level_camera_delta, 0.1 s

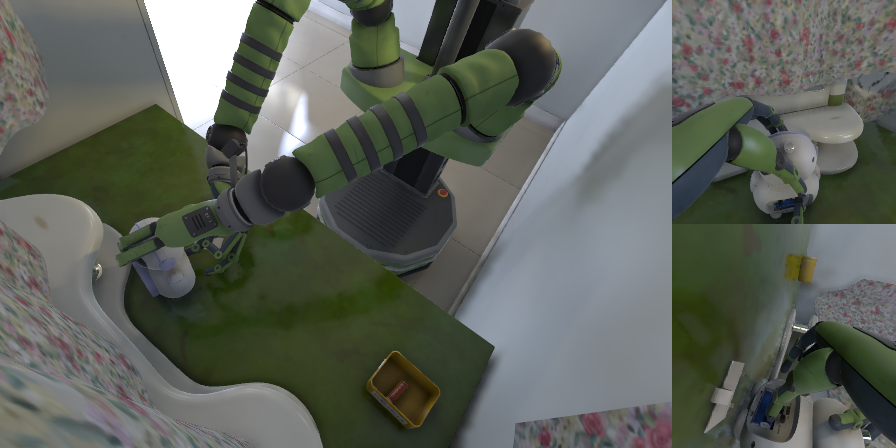R -201 597 307, -54 41 -74, 81 -1 -59, 30, tips 14 8 146, 15 73 143, 6 34 81. L -234 507 298, -56 80 21, 66 29 69, 74, tips 19 -7 148, 25 -93 143, 7 -98 143. Camera 644, 9 82 56, 99 -11 0

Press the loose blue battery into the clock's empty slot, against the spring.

R493501514500507501501t499499500i500500500m501500500 L503524504503502495485t499462500i496539494m499524497
